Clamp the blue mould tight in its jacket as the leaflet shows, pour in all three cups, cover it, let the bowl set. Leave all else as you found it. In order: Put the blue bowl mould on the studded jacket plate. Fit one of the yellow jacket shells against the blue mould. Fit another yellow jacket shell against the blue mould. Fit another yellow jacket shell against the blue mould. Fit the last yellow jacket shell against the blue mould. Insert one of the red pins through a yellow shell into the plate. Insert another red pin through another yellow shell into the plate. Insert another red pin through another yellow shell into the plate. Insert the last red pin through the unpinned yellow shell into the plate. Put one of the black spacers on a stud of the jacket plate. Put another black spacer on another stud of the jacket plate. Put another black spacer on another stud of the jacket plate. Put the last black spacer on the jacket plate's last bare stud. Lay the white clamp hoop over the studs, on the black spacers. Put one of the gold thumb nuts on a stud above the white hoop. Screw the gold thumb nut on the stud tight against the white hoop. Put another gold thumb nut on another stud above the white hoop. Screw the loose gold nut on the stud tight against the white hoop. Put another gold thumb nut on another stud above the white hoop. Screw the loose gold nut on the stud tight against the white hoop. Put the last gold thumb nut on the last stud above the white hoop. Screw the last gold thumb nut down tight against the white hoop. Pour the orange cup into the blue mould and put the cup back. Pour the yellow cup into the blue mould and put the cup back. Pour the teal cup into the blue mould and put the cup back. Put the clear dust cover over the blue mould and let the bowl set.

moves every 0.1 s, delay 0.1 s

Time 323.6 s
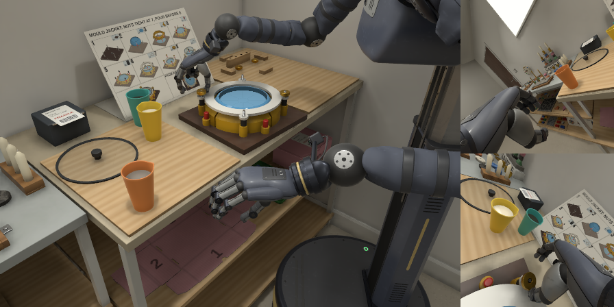C535 R469625520500600500401500514059t507510624i523584625m507584625r490540566l479539559e564590552 L498622378450586501586550499044t515482624i521424625m504423625r488423621l473422609e617579349

R479500492499491500500t509504501
R480500503499491500500t506509501
R487499512500491500500t501511500
R496500517500490500500t497510500
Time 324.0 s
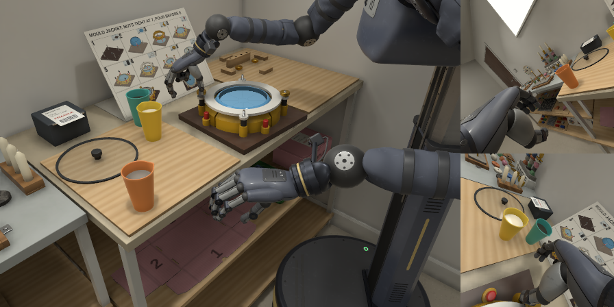C535 R462625514500600500400500499067t520502624i523584625m507584625r490540566l479539559e558588550 L498622377450587501587550499044t515482624i521424625m504423625r488423621l473422609e617579349

R507500517500490500500t493506499
R516501513500491500500t491501500
R522502503500490500500t491495500
R524502493500490500500t494489501
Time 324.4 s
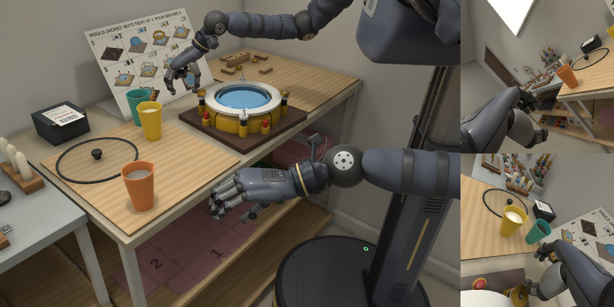C535 R462624520500600500401500486048t518521623i523584625m507584625r490540566l479539559e560585556 L498622377450587501587550499044t515482624i521424625m504423625r488423621l473422609e617579349

R518502482500490500500t499485501
R508502475500490499500t505485501
R496500475500491499500t509492501
R488500480499492500500t510499501
